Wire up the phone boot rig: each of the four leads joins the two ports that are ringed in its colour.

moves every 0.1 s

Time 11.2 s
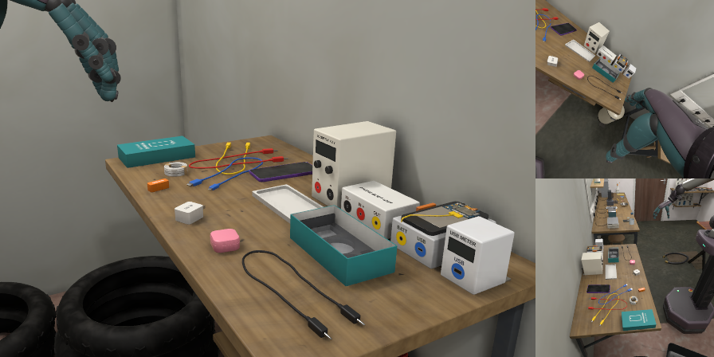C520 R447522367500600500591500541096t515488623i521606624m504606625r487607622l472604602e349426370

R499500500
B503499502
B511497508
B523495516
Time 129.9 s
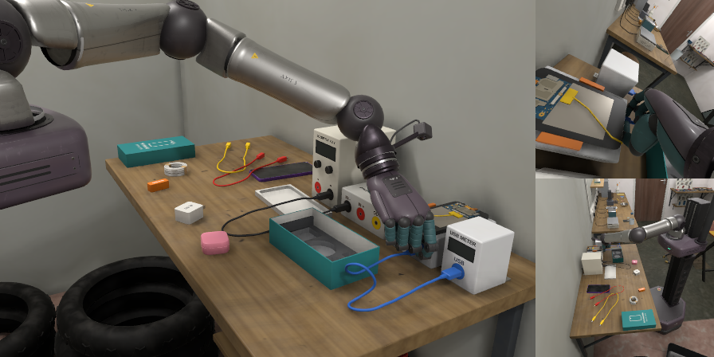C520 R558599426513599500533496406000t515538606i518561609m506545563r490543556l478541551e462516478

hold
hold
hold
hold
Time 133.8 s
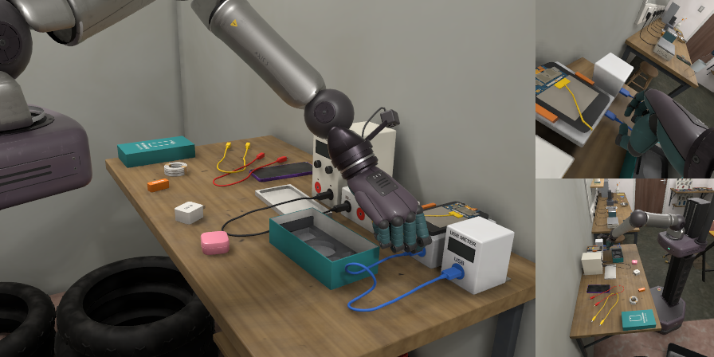C520 R552595422518598512556500417007t517531606i518563607m506543574r490540566l478539560e464491473

R505521500
R502511500
R500505500
hold
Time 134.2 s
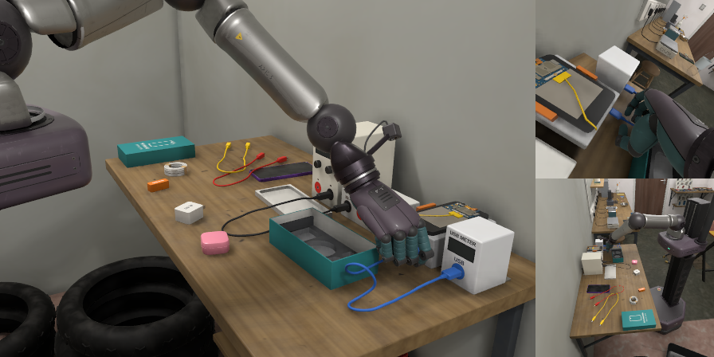C520 R553600423518598513556500417008t517530606i518564608m506543574r490540566l478539560e466495473

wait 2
Rl501500500
Rt500505500i500495500
R499499500
R499498500i501495500
Ri501495500
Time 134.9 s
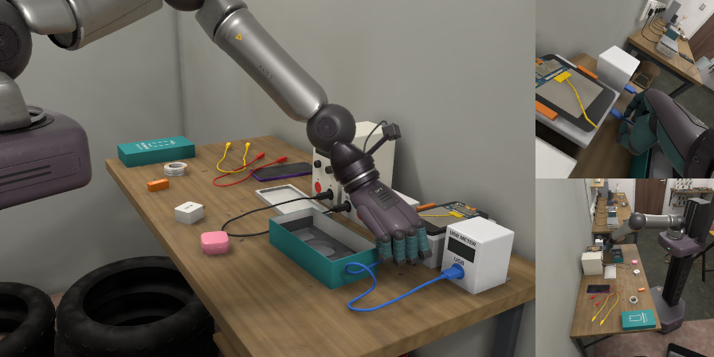C520 R553600423518598513556500417002t517535606i518559608m506543574r490540566l479539560e466495473

Ri500495500
R501499500t500501500i500495500
R503499502t500502500i500495499
R504499503t501503500i501495499
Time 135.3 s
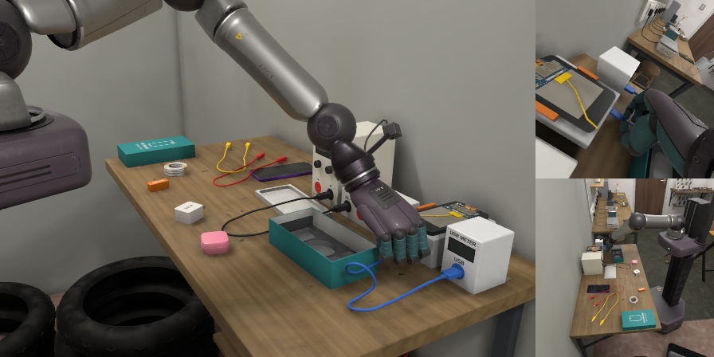C520 R553599423518598513556500417000t517536606i519554608m506543574r490540566l479539560e466495473

R505499503t501503500i501495499
R506499504t500504500i501495499
R507499505t500504500
R508499506t500505499i501495498
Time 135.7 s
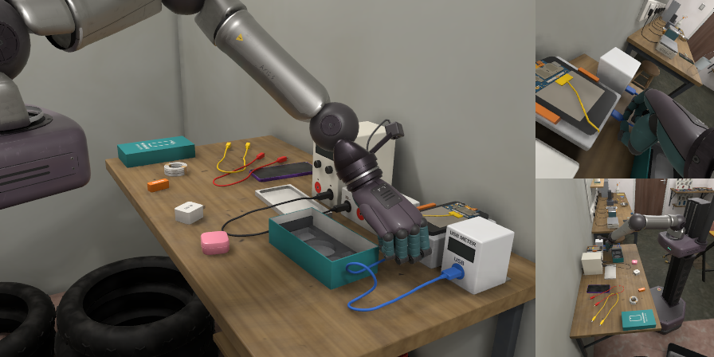C520 R554599423518598512555500417000t517538607i519552609m506543574r490540566l479539560e466497473

R509499507t500505499i500499499
R509499508t502511493i502489492m500500499r500500498l500500499
Rt504520485i505480484m500500497r500500497l500500497
Rt506526477i507474476
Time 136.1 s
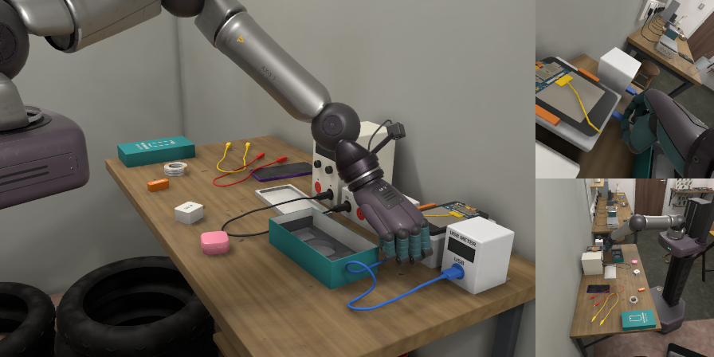C520 R554600423518598512555501416000t517542606i519552607m506543573r490540565l479539559e466498473

Rt506525479i506475478m500500497r500500497l501500497
Rm500500497r500500497l501501498
R507498507t506524480i506476479l500500498
R503498503t504516488i504483487m500500499r499500500l501500500
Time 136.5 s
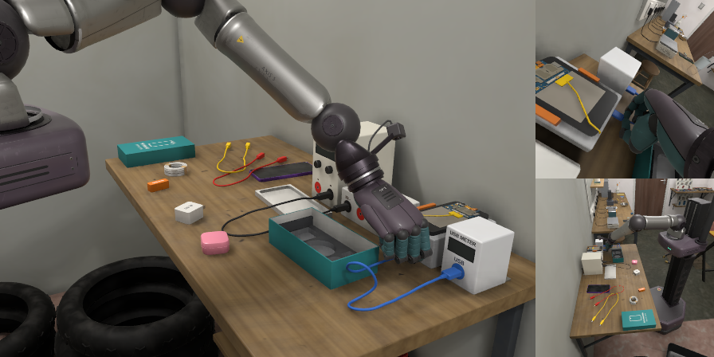C520 R554600423518598512555501416000t516542605i519552607m507543569r490540561l479540555e466498474

R499499499t502500498i500501497m500500502r500500502l500500502
R498499498t501485500i498515500m500500505l500499504
R498498499499499500500t502482501i498517500r500500502
R498492498t501482502i498518501r500500502l500500502
